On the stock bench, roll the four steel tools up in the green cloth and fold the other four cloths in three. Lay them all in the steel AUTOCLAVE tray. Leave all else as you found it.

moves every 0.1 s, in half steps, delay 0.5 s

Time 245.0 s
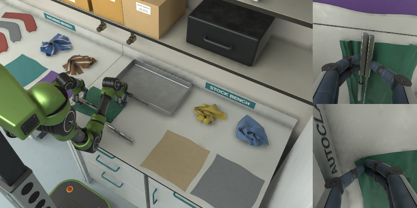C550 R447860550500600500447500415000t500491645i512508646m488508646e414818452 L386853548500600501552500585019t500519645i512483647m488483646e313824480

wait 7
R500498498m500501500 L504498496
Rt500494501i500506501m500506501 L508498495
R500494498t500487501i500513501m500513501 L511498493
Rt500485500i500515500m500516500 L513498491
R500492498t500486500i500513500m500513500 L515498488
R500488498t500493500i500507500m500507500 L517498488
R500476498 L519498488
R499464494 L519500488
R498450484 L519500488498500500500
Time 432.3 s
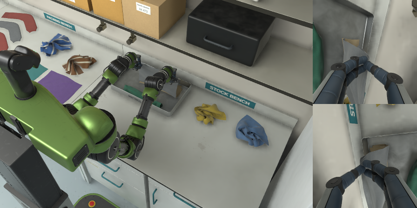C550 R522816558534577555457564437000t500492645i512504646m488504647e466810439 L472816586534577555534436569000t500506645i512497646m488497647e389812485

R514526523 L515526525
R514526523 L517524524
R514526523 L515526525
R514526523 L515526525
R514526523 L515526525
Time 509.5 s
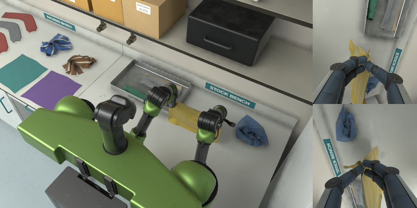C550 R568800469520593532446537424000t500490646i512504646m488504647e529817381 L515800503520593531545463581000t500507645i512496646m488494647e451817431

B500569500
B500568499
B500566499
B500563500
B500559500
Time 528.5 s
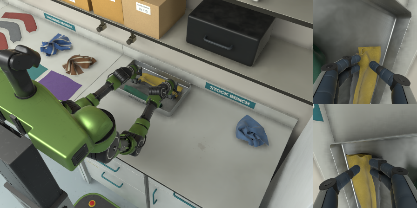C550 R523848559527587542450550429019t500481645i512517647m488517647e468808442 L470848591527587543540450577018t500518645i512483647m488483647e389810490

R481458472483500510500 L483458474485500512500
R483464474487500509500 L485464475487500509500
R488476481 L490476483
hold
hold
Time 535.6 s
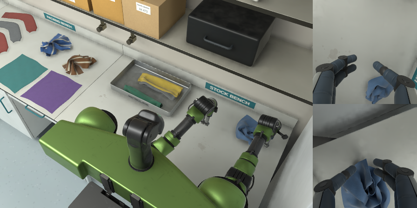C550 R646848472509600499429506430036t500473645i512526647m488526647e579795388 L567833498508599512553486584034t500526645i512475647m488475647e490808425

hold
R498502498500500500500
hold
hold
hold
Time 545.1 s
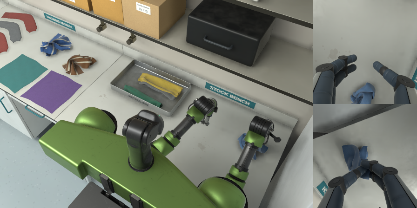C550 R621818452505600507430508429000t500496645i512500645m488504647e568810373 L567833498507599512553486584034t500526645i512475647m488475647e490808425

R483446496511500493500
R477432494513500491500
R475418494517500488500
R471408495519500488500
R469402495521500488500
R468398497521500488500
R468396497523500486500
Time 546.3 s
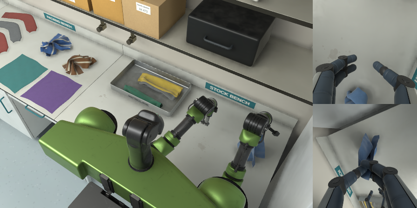C550 R615795452515596524432528432000t500496645i512500645m488504647e566810374 L567833498507599512553486584034t500526645i512475647m488475647e490808425

R478428500515500490500
R482442500513500493500
R486460499i500487493
hold
R496490498502500498500
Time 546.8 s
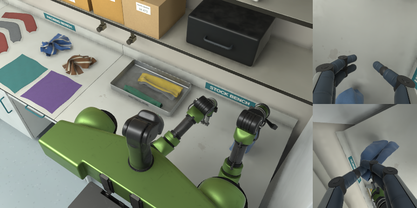C550 R609773452525588540436546438000t500496645i512500645m488504647e565807380 L567833498508599512553486584034t500526645i512475647m488475647e490808425

R498496498
hold
hold
hold
hold
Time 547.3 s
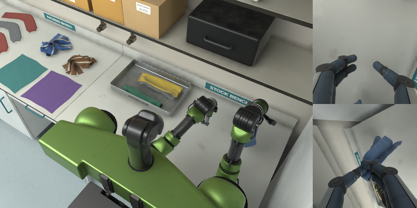C550 R606766453528585545438551441000t500496644i512500645m488504647e565805383 L567833498508599512553486584034t500526645i512475647m488475647e490808425

hold
hold
hold
hold
hold
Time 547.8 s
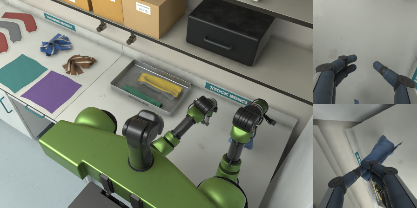C550 R607766453528585545438552441000t500496644i512500645m488504647e565805383 L567833498508599512553486584034t500526645i512475647m488475647e490808425

hold
hold
hold
hold
hold
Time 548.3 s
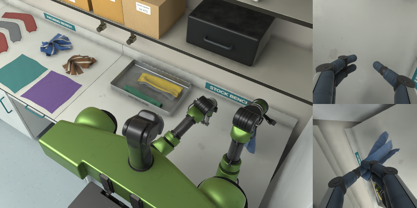C550 R607766453528585545438552441000t500496644i512500645m488504647e565805383 L567833498508599512553486584034t500526645i512475647m488475647e490808425

hold
hold
hold
hold
hold
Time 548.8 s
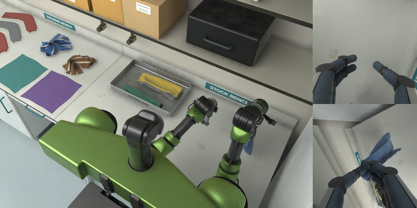C550 R607766453528585545438552441000t500496644i512500645m488504647e565805383 L567833498508599512553486584034t500526645i512475647m488475647e490808425

hold
hold
hold
hold
hold
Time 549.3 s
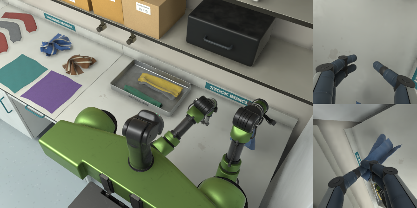C550 R607766453528585545438552441000t500496644i512500645m488504647e565805383 L567833498508599512553486584034t500526645i512475647m488475647e490808425

hold
hold
hold
hold
hold
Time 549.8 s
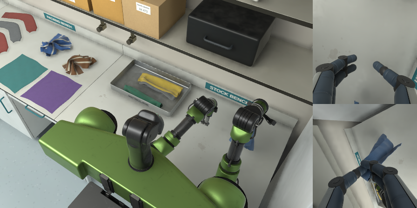C550 R607766453528585545438552441000t500496644i512500645m488504647e565805383 L567833498508599512553486584034t500526645i512475647m488475647e490808425

hold
hold
hold
hold
hold
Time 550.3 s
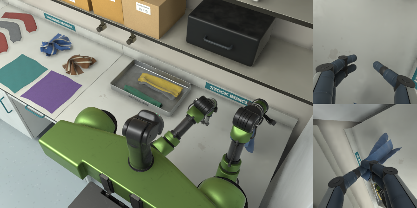C550 R607766453528585545438552441000t500496644i512500645m488504647e565805383 L567833498508599512553486584034t500526645i512475647m488475647e490808425

hold
hold
hold
hold
hold
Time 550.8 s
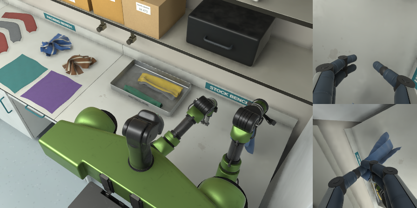C550 R607766453528585545438552441000t500496644i512500645m488504647e565805383 L567833498508599512553486584034t500526645i512475647m488475647e490808425

hold
hold
hold
hold
hold
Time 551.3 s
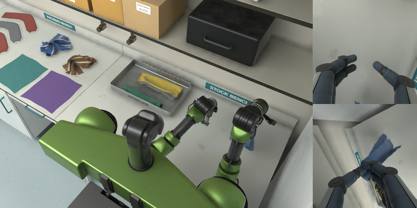C550 R607766453528585545438552441000t500496644i512500645m488504647e565805383 L567833498508599512553486584034t500526645i512475647m488475647e490808425

hold
hold
hold
hold
hold
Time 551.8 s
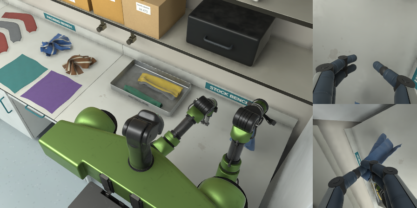C550 R607766453528585545438552441000t500496644i512500645m488504647e565805383 L567833498508599512553486584034t500526645i512475647m488475647e490808425

hold
hold
hold
hold
hold
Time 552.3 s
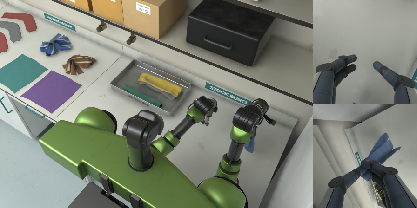C550 R607766453528585545438552441000t500496644i512500645m488504647e565805383 L567833498508599512553486584034t500526645i512475647m488475647e490808425

hold
hold
hold
hold
hold
hold
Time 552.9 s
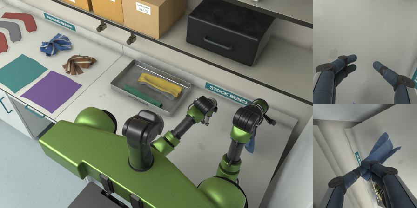C550 R607766453528585545438552441000t500496644i512500645m488504647e565805383 L567833498508599512553486584034t500526645i512475647m488475647e490808425

hold
hold
hold
hold
R490498503 L490496499
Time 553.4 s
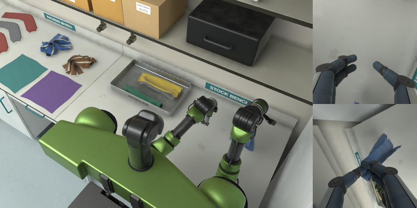C550 R607766453528585545438552441000t500496644i512500645m488504647e565805383 L567833498508599512553486584034t500526645i512475647m488475647e490808425

R481500510 L478492500500498500500
R468500519500498500500 L464490502500494498500
R456500527 L450486505500492498500
R447500532498498498500 L441484508500490498500
R439500536498498498500 L433482509500490498500
R436502541498498498500 L429480509500488498500
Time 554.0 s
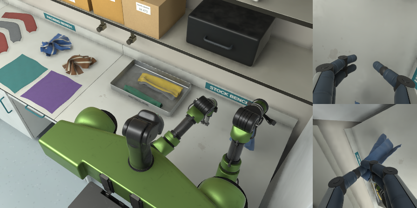C550 R606766453528585545438552441000t500496644i512500645m488504647e565805383 L567833498508599512553486584034t500526645i512475647m488475647e490808425

R436502541 L427480510500488498500
R436502541498498500500 L427482510500488498500
R436504541498496500500 L427482510502488498500
R436504541 L427484510502488498500
R436504541 L425484512502486498500
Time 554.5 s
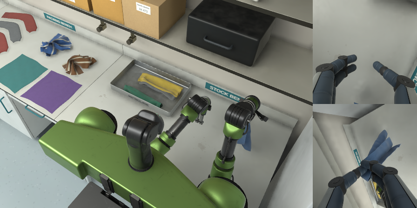C550 R599766458528585544439551440000t500496644i512500645m488504647e560804386 L558831500508599512548485586034t500526645i512475647m488475647e485811424

R436504541498498498500 L425486512500486498500
R436504541 L425486512500486498500
R436504541498498498500 L427488514500486498500
R436504541500496500500 L427488514500486498500
R436506541500496500500 L427488514498486498500
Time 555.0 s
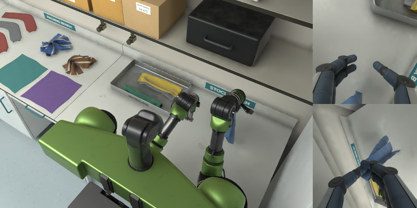C550 R585767468527586544440550438000t500496644i512500645m488504647e551803390 L542827502509599514540484590034t500526645i512475647m488475647e477815422

R438504539 L429490513498486498500
R443504536498498500500 L433492513498486498500
R449504533 L439492512500488498500
R456504527 L451494509500490500500
R468502519500498500500 L462496506500492500500
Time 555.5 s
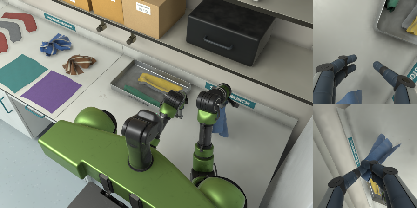C550 R574768475527586543441550437000t500496644i512500645m488504647e545801393 L529825505510598514532483593034t500526645i512475647m488475647e472816421

R479500510 L476496502
L488496499500496500500
hold
hold
hold
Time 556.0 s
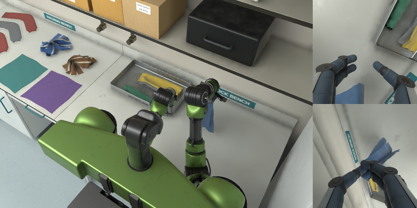C550 R563769483527587542442550435000t500496644i512500645m488504647e539798396 L516824508510598514523484596034t500526645i512475647m488475647e468817421

hold
hold
R504500496 L502500498
hold
hold
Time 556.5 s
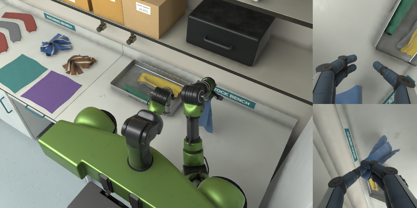C550 R560770485527587542443550435000t500496644i512500645m488504647e538798396 L513823509510599514520484597034t500526645i512475647m488475647e467818421

L502498496
hold
hold
hold
hold
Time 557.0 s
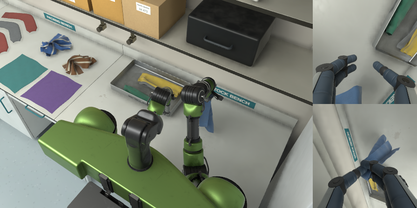C550 R560770485527587542443550435000t500496644i512500645m488504647e538798396 L513824509510599514520484597034t500526645i512475647m488475647e467818421

hold
hold
hold
hold
R505510493498500502500 L505498493500502500500
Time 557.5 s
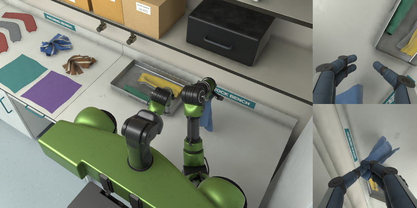C550 R560770485527587542443550435000t500496644i512500645m488504647e538798396 L513824509510599514520484597034t500526645i512475647m488475647e467818421

R513522489494500503500 L509500489500504502500
R520538484492500505500 L514500482498504502500
R528546479492500505500 L518502480498506502500
R534552476491502507500 L522502476498506502500
R536556474491502507500 L524504475498508502500
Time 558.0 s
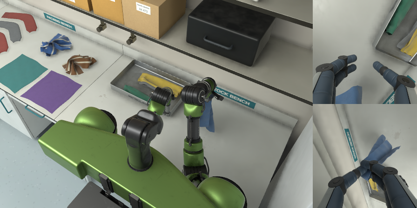C550 R560770485527587542443550435000t500496644i512500645m488504647e538798396 L513824509509599514520484597034t500526645i512475647m488475647e467818421

R540556474491502507500 L525504473498508504500
R541556472491502507500 L527504471496508504500
R543554471491502507500 L529506469496508504500
R543552469491502507500 L529506469496508502500
R545552469490502505500 L531506471498508502500
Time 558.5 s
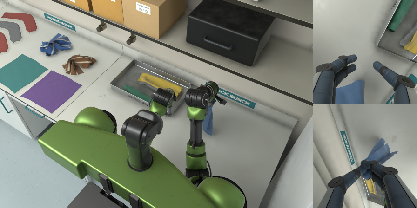C550 R564777482524589538441545433000t500496644i512500645m488504647e541801393 L516824506509599513524485596034t500526645i512475647m488475647e468818420

R543552469490500505500 L529506471498508502500
R545552469492500505500 L529506471498508502500
R545550469493500507500 L529506471498506502500
R545550469493502507500 L529506471498506502500
R545550469492502505500 L529506471498508502500
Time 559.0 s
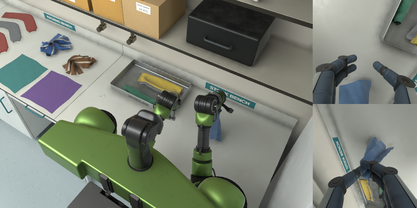C550 R572788477520593532438537431000t500496644i512500645m488504647e546805387 L521825501507599511529488595034t500526645i512475647m488475647e469818418

R545552471492502505500 L529506471498508502500
R545550471492502505500 L529506471498508502500
R545552469492502505500 L529506471498508502500
R545550469492502505500 L529508471498508502500
R545552469492502505500 L529508473498508502500
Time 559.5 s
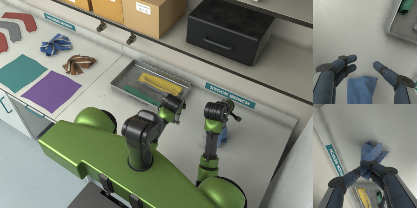C550 R581799472517595526436531429000t500496645i512500645m488504647e550809381 L527827496506599509534489593034t500526645i512475647m488475647e470818417

R543552469492500505500 L529508473498508500500
R543552469492502505500 L529508473498508500500
R543552469492502505500 L529508473498508500500
R545550471494502505500 L529510473498506502500
R545550471494502505500 L529508473498506502500
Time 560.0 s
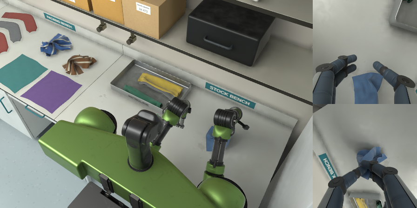C550 R590809466514597521434525429000t500496645i512500645m488504647e553812375 L533828490504600508539491592034t500526645i512475647m488475647e472818415

R543552471494502505500 L529508473498506502500
R543552469494502505500 L529508473498506500500
R543552469494500505500 L527510473498506500500
R543552469494500505500 L527510473498506500500
R545550471494502503500 L527510473498508502500
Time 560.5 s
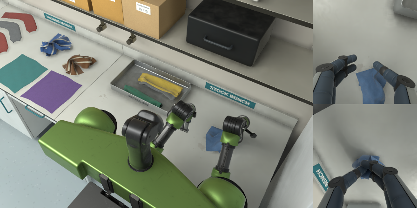C550 R599820460511598516433519428000t500496645i512500645m488504647e556814370 L539830485504600506544493590034t500526645i512475647m488475647e473818414

R543550471494502503500 L527510473
R545550471494502503500 L527510473498506502500
R543550469492502505500 L526508475498506500500
R543550471 L524506477498506500500
R539546472494502503500 L522506480
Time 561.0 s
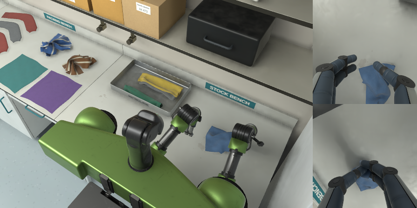C550 R607830455507599512432514428000t500496645i512500645m488504647e558816365 L545833480503600505548494588034t500526645i512475647m488475647e475818413

R534540476494500503500 L518506484498504500500
R528532479 L515504486
R519522486 L509502491
L503500494
hold
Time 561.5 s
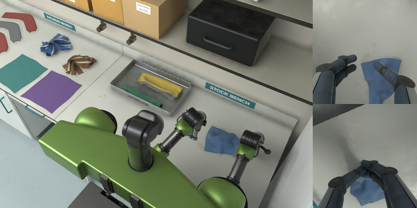C550 R617842449504600507431508429000t500496644i512500645m488504647e561816362 L551835475502600503552496585034t500526645i512475647m488475647e478817412

hold
hold
hold
hold
R496498500
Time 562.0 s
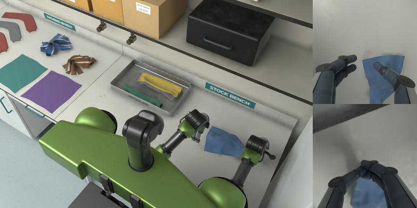C550 R622847446503600505431506428000t500496644i512500645m488504647e562817361 L553836473502600503553497585034t500526645i512475647m488475647e478817412

L496500500
hold
R496498500
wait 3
L506504497m500502499
L512510497500498500500t500495499i500504499m500505499
